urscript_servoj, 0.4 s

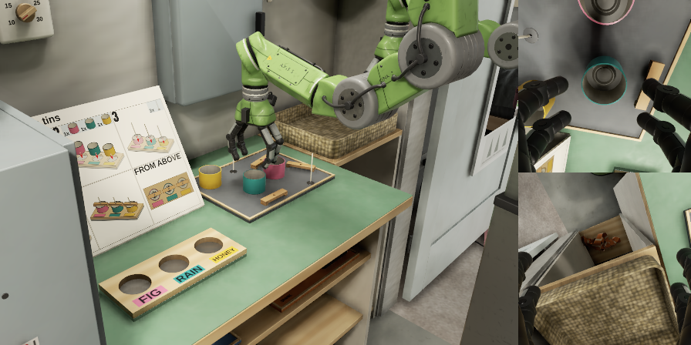R joints -8 -38 89 60 124 143 53, 426 -151 209, 0 0 -100, 20 98 0, 126, tips 18 -74 147, 18 74 147, -18 74 147, -18 -74 147. L joints 7 -11 49 64 46 -128 61, 482 244 99, 0 0 -100, -93 -37 0, 66, tips 18 41 147, 18 -41 146, -18 -41 146, -18 41 146. Torso joints 810. Base. Camera -443 909 624, 72 -53 -45, -59 -81 1
servoj([-0.1350, -0.6643, 1.5517, 1.0432, 2.1564, 2.4982, 0.9216]) # right
rq_move(0) # right
set_thumb([0.018, -0.074, 0.147]) # right
set_index([0.018, 0.074, 0.147]) # right
set_middle([-0.018, 0.074, 0.147]) # right
set_ring([-0.018, -0.074, 0.147]) # right
servoj([0.1135, -0.1941, 0.8555, 1.1201, 0.7957, -2.2350, 1.0652]) # left
rq_move(121) # left
set_thumb([0.018, 0.041, 0.147]) # left
set_index([0.018, -0.041, 0.146]) # left
set_middle([-0.018, -0.041, 0.146]) # left
set_ring([-0.018, 0.041, 0.146]) # left
set_torso([0.810])
set_base([0.000, 0.000, 0.0000])

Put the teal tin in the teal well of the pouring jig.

servoj([0.1124, -0.1851, 0.8332, 1.1228, 0.7849, -2.2177, 0.9892]) # left
rq_move(120) # left
